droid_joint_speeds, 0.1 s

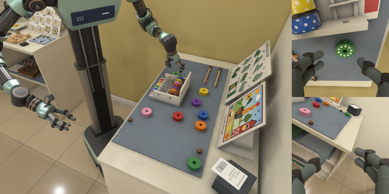R joints -35 50 105 120 -25 -25, 406 -309 125, 67 58 -47, 74 -55 37, 56, tips 0 -37 145, 12 36 146, -12 37 147. L joints -20 32 118 8 -102 28, 304 432 91, -5 38 -92, -96 -28 -6, 66, tips 0 42 146, 12 -41 146, -12 -41 147. Torso joints 907. Base. Camera 1082 -358 782, -62 43 -66, 58 82 0

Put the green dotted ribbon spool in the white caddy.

[0.01, 0.00, 0.00, -0.01, -0.01, 0.01, 0.55, 0.000, 0.000, 0.000, 0.000, 0.000, 0.000, 0.000, 0.000, 0.000, 0.12, -0.33, -0.33, -0.55, -0.03, -0.27, 0.48, 0.000, 0.000, 0.000, 0.000, 0.000, 0.000, 0.000, 0.000, 0.000, 0.000, 0.000, 0.000, 0.00]
